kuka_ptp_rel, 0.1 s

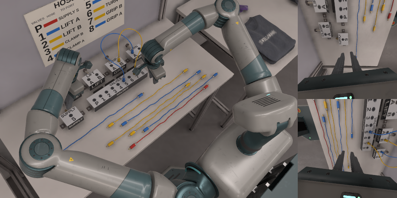R joints 109 21 -103 110 -80 91 8, 539 -89 1039, 7 -22 -97, 98 -19 11, 24. L joints 113 39 -109 93 -83 93 -32, 656 302 1076, 4 21 -98, -99 -12 -7, 24. Torso joints 704. Base. Camera 91 460 2038, 33 -39 -86, -66 -74 9

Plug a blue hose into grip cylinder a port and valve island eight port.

R: PTP_REL {A1 -1.17, A2 -3.17, A3 -1.81, A4 -1.79, A5 -0.21, A6 1.63, A7 -0.50}
L: PTP_REL {A1 0.11, A2 0.91, A3 -1.84, A4 1.80, A5 -2.41, A6 1.45, A7 -0.26}
